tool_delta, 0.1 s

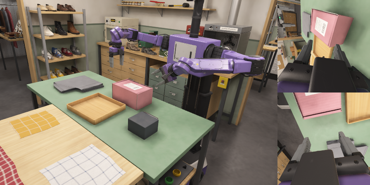R -138 380 1323, -1 100 0, -69 0 -73, 80. L 122 386 1077, -59 57 57, 42 82 -39, 60. Base. Camera 607, 2 41 91, 100 -5 0

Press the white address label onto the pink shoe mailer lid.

done
